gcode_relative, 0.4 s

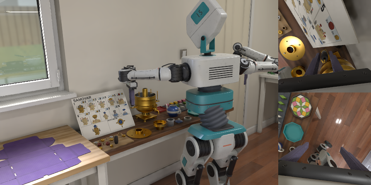R 220 -360 299, 0 0 -100, -85 -53 0, 128. L 515 360 162, 0 0 -100, 100 -7 0, 38. Base. Camera -1276 957 730, 91 -33 -25, -35 -93 -4

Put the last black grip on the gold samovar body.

T2 G91 G1 X-0.9 Y0.5 Z15.9 A0.0 B0.0 C0.0 S37.6
